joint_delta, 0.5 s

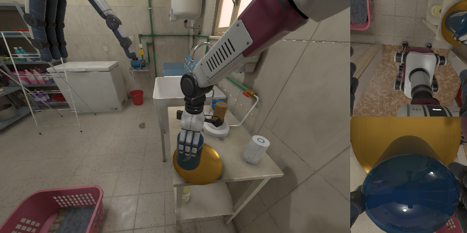R joints 163 -3 22 104 -15 -44 -128, 554 -98 925, 0 0 -100, -93 37 0, 100, tips 0 -58 145, 23 55 147, 0 59 146, -23 54 147. L joints 163 24 70 76 -43 -108 141, 523 137 1247, 0 0 -100, 0 -100 0, 126, tips 0 76 145, 23 -74 147, 0 -74 147, -23 -74 147. Torso joints 122. Camera 236 -8 1276, 81 -7 -58, -9 -100 0

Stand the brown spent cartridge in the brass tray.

R507502502499500493500512t500492500i500508500m500504500r500509500
